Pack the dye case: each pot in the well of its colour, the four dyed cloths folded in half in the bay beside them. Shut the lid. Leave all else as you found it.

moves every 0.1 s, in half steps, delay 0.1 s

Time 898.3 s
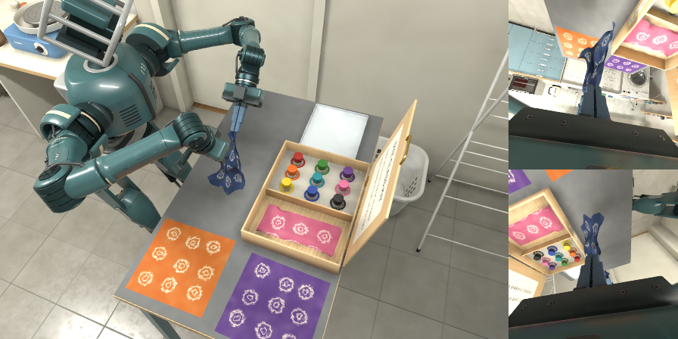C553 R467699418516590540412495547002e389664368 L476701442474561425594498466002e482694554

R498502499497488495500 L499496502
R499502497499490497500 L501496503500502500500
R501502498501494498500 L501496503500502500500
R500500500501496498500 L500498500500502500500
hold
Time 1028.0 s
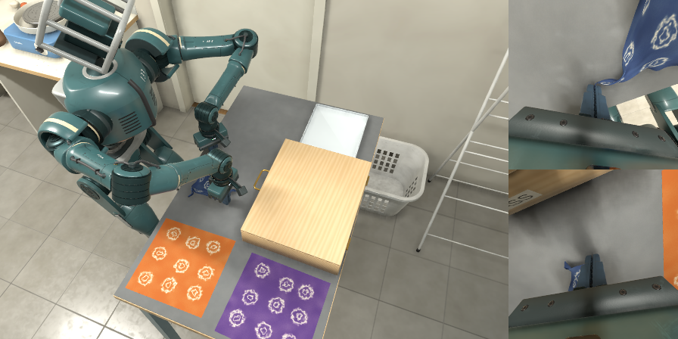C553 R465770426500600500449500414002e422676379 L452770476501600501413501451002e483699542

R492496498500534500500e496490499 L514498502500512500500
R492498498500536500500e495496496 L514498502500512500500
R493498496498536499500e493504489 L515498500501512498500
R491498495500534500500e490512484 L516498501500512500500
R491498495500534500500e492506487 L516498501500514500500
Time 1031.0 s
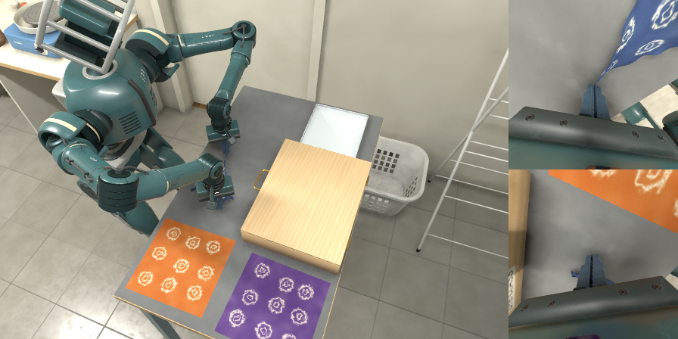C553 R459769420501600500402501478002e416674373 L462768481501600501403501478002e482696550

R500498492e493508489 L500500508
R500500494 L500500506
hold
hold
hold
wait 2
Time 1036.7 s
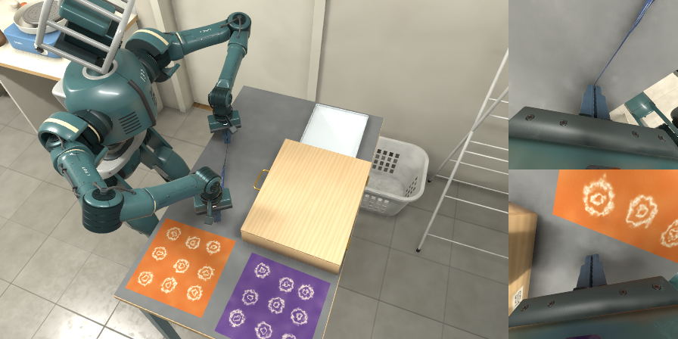C553 R459768409501600501403501478002e407680364 L463768492501600500402501478002e477696564

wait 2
R501500496 L501500503
R500500500 L501502498
R499500504 L499502496
R500500506497502501500 L500500494504500499500
R501500509 L499500491
R501500509497500501500 L499500489
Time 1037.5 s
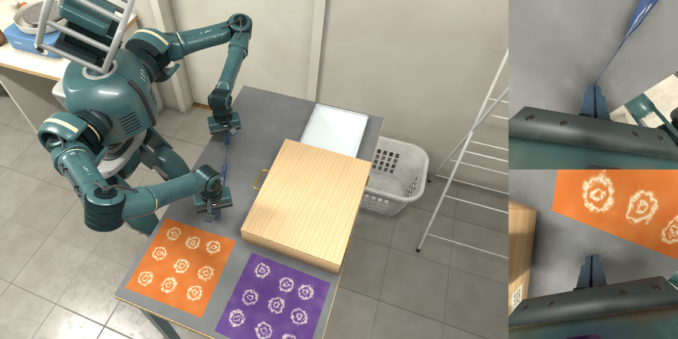C553 R459768411500600500402501479002e408680365 L463768490501600501402502478002e478696562

R501500511 L499500489
R501500511498500499500 L499500489
R499500510 L499500489
R500500506 L500500494
R501500504 L501500496
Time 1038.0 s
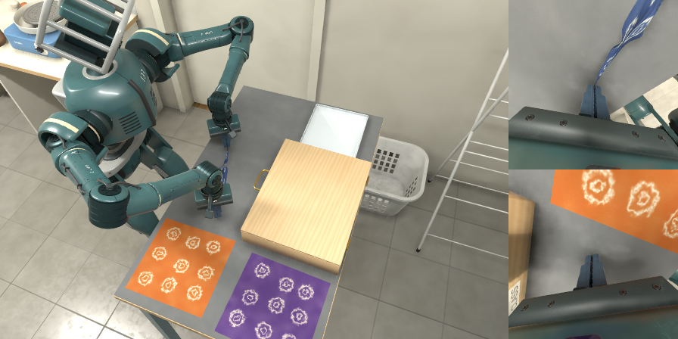C553 R459768413500600499402500479002e411679367 L463768488501600502402502478002e480696558

hold
hold
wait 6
R501500504 L499500497
R501500509 L498500493
R500500513 L500500487
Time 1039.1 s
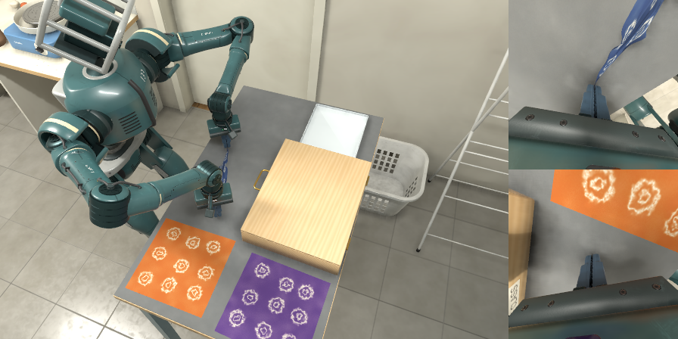C553 R459768414500600499402500479002e411679367 L463768487501600502402502478002e480696557

R502500515 L498502485
R501500517 L499502483
R501498517 L498500485498502499500
R500498513502498501500 L498500487
R502498515 L498500487
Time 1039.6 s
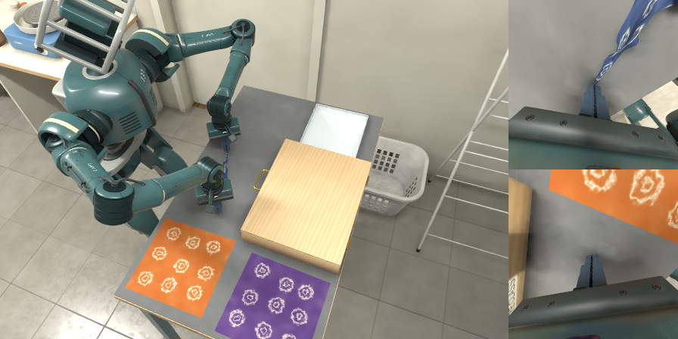C553 R459768417500600499402500479002e413679369 L462769484501600502402502478002e481696553

L498498485
hold
hold
R499504489498502499500
hold
R499500496
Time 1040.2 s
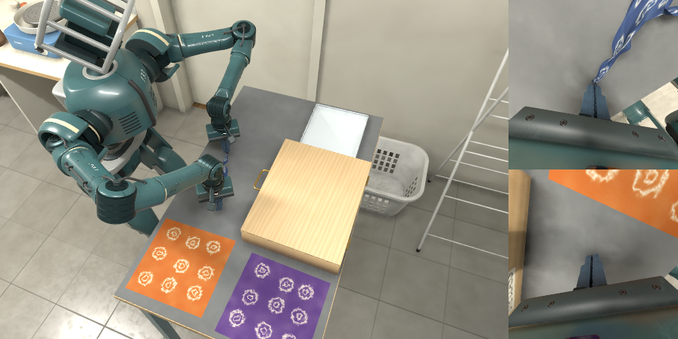C553 R459768419500600500403500478002e414680370 L462768482502600501402502479002e482696552

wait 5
L502500501
hold
hold
hold
R501500503 L499500497
R500500506 L500500494
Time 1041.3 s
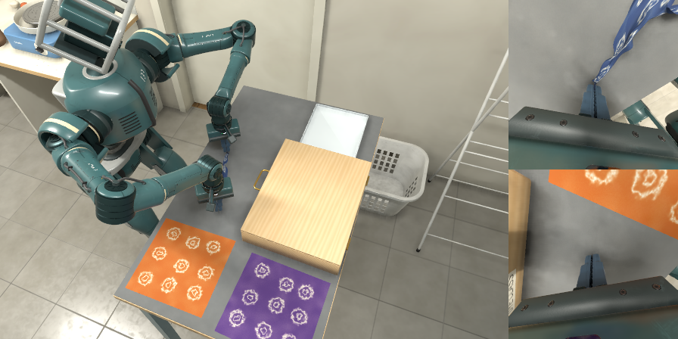C553 R459768419500600500402500478002e414679369 L463768482502600501402502479002e481696552

R500500513 L499502489
R502500515 L498502485e505494483
R501500517 L499500483
R502500515 L498498485
R500500513 L499500489
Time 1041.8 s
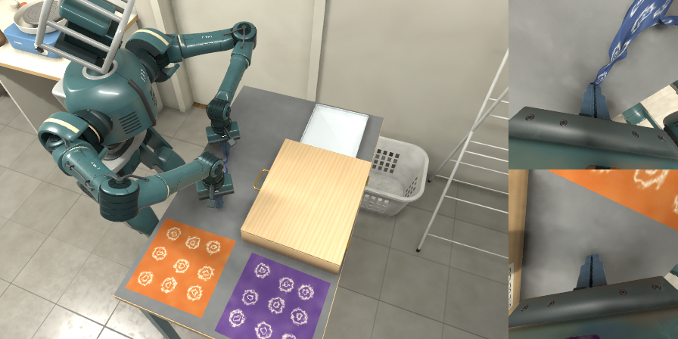C553 R459768422500600500402500478002e415679371 L462768479502600501402502479002e482696548

R501500509 L499500491
hold
hold
hold
hold
hold
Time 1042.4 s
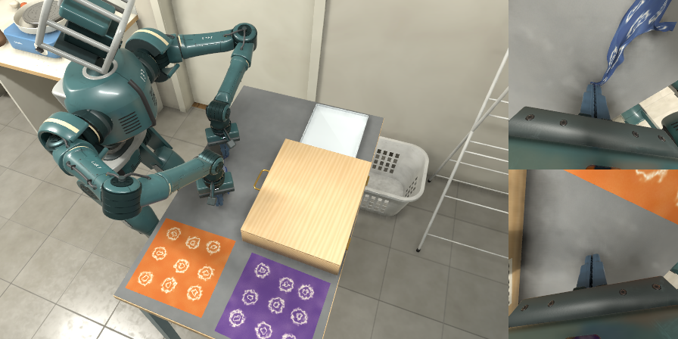C553 R459768424500600500402500478002e417680372 L462768477502600501402502479002e483696546

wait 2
L500500500499498502500
R503500499500498500500 L497500501
R505500497500496500500 L493500502500496500500
R507500498500494500500 L491500501501494498500
R511498497498490499500 L487498502500492500500
R514498496498488499500 L482498503500490500500
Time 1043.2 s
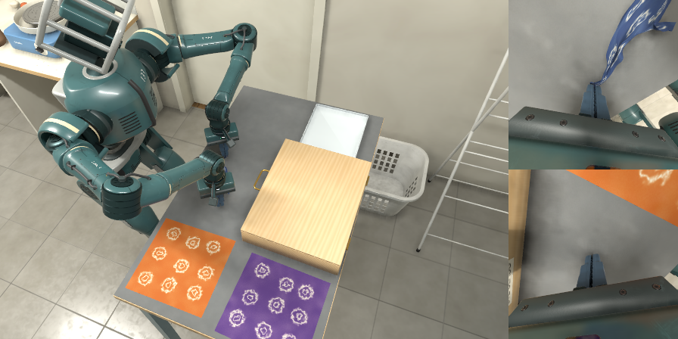C553 R460768423500600500403500475002e417680372 L461768477501600501403502476002e483696547

R518498497498486499500 L480498504500488500500
R520500498498484499500 L476498503500488500500
R521500498498482499500 L472498502500486500500
R523498499498480499500 L468498501500484500500
R525498499498480499500 L467498498500482500500
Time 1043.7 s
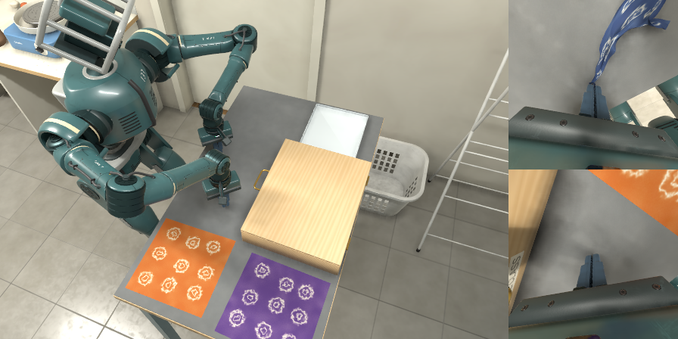C553 R465768423501600498408500462002e419681374 L455768478501600501406502465002e483697545

R527498502498480499500 L468498496500482500500
R525498506498480499500 L470500495500482500500
R524500510499480497500 L469500491500484500500
R529500513499478497500 L462500486499484502500
R524500512498480499500 L471498485500482500500
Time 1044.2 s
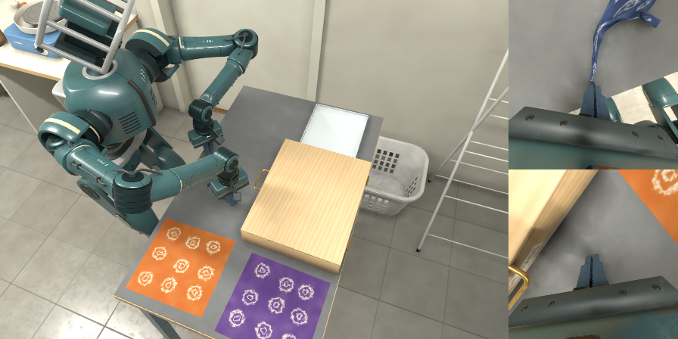C553 R472767424503600497416500445002e422682377 L446768477501600501413502450002e484698540

R522500515499480497500 L473500485500482500500
R520500517499480497500 L474502483500484500500
R520502517499480497500 L474502482500484500500
R519502519498480499500 L474502482500482500500
R517504518498480499500 L477502480500482500500
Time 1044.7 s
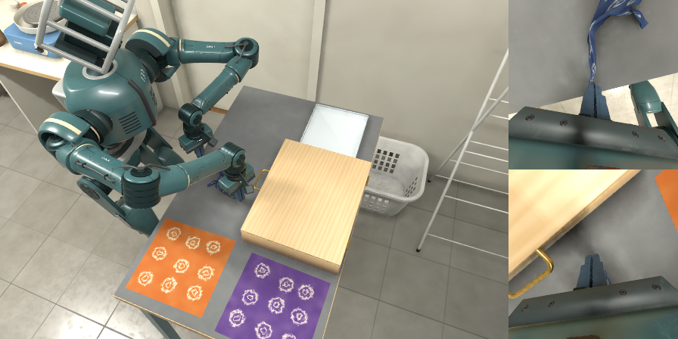C553 R478767428505600496428501430002e426684382 L439768472501600501422502437002e484701531

R517504520499478497500e514500521 L477502478500482500500
R519504525499474497500 L473502473500480500500
R525504535499470496500 L465504464499476502500
R514502521499482496500 L484504478497484501500
R511504524499482497500 L483504480500486500500
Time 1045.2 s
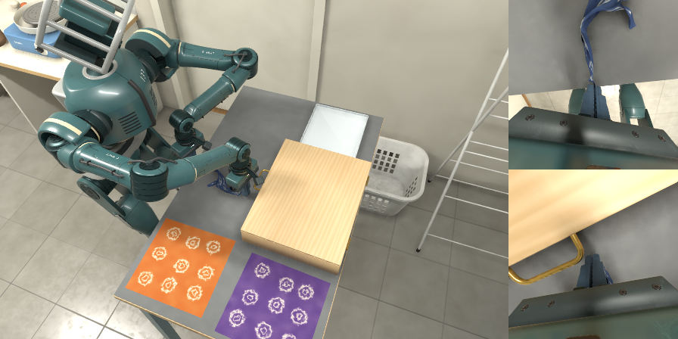C553 R482768433507600495443500418002e429685387 L433768467501600501434502425002e483703521

R509504519499484497500 L487504481500488500500
R507504517501486498500 L489502480500488500500
R505502516501488498500 L491502482500490500500
R506502514500490500500 L492502487500490500500
R505502512500492500500 L495502490500492500500
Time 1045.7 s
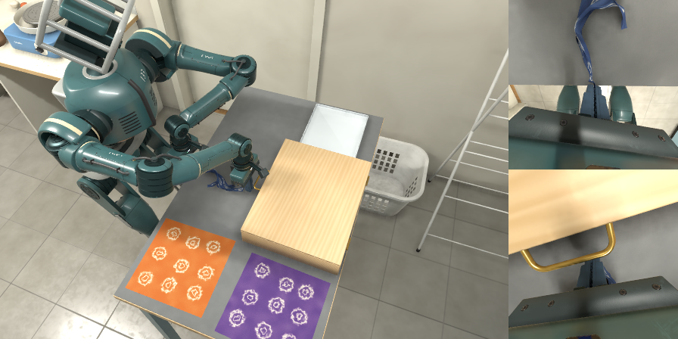C553 R484769439509599496456500410002e431686391 L430769461501600501443502418002e482705514

R501502509500494500500 L497502491500496500500
R501500504499496497500 L498502493500496500500
R501500503499496497500
R502500501500498500500
hold
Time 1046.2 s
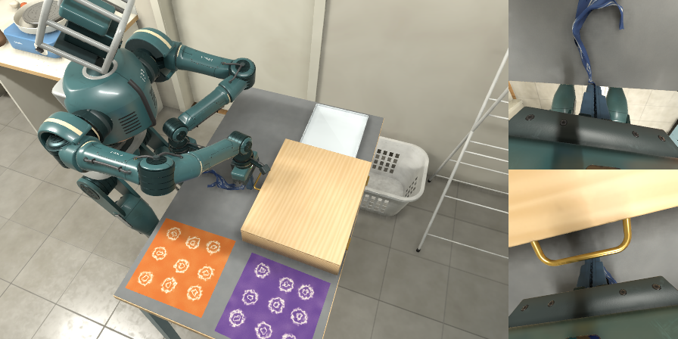C553 R485770441510599496461500408002e432686392 L429770459501600501447502415002e481706512

hold
hold
hold
hold
hold
hold
hold
L498500499
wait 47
R500500500500500500512 L500500500500500500512
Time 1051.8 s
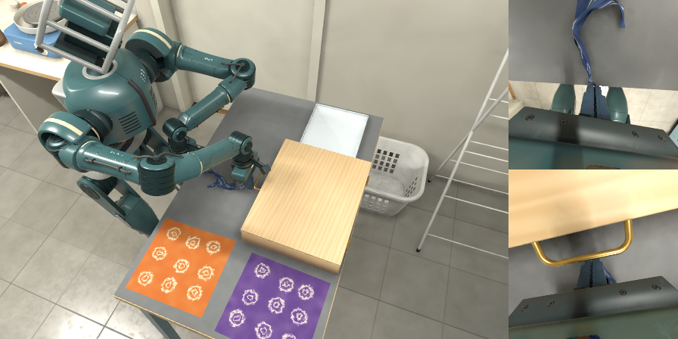C553 R485770441510599496461500408002e432687393 L428770459501600501447502415002e481706512

hold
hold
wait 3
R500498500 L500498500
R500496500 L500496500
R500492500 L499492502
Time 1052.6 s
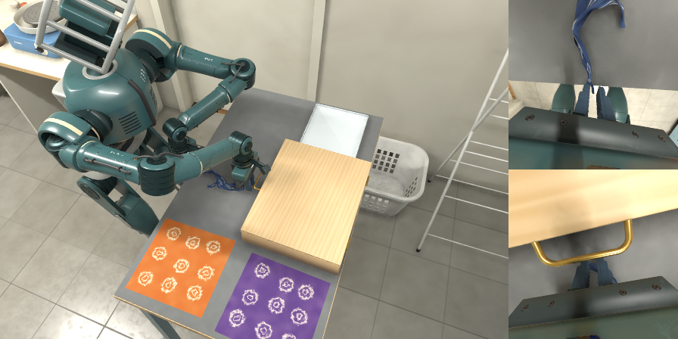C553 R485769441510599496461500408014e432686393 L428770459501600501447502415014e481706512

R500488500 L497488503
R498482499 L496482505
R497478497 L500476508
R495474494500498500500 L505472512498506499500
R494470494500492500500 L512472516498516499500
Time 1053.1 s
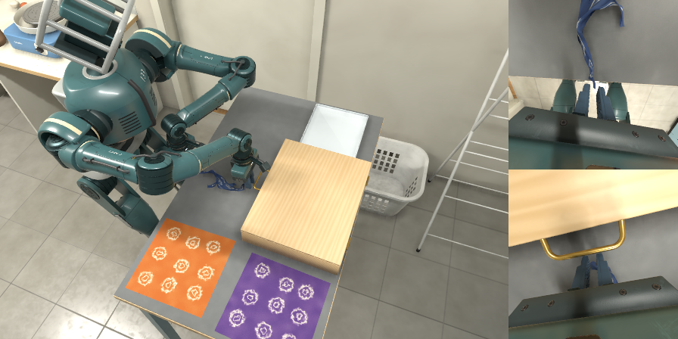C553 R485766441510599496461500408014e432684392 L428766461501600501447502415014e481704512

R490468491500484500500 L519474520498524499500
R485470487500476500500 L525478520498526499500
R481474481500470500500 L530480520498528499500
R477480478500468500500 L531484520498528499500
R477484478500468500503 L531486520496526499504
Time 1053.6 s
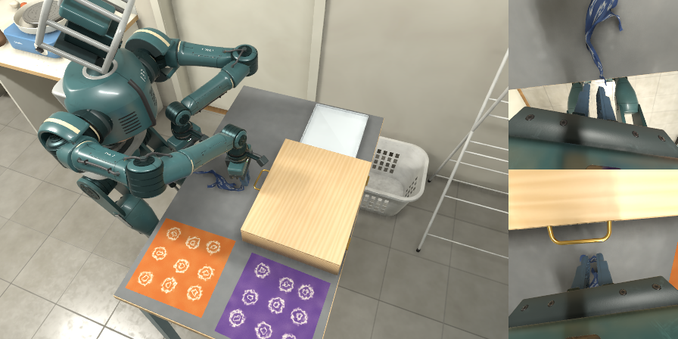C553 R482758438511599498478500403014e427680386 L433759466502600499431501428014e483699522

R476486476500468500500 L531486520496526499500
R474488475500468500505 L535488517498526499500e503482545
R472492477500468500500 L538488514498526499500
R470494480500470500500 L537490509498526499504
R470494482500470500500 L538492506496526499500
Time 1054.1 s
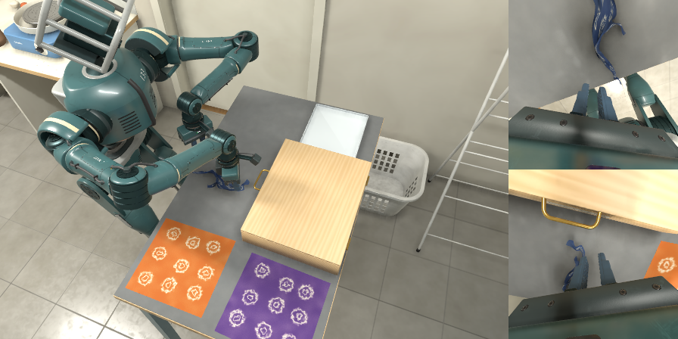C553 R475754431512599501508500400020e420678377 L442755471502600496415499447018e484695535

R467492484500468500504 L540494500497526497500
R466494487500468500500 L541496496499526497500
R466498489500468500500 L540498492498526499504
R465500491500468500500e474494482 L539500489496526499500
R464500493500470500504 L537500488496526499500
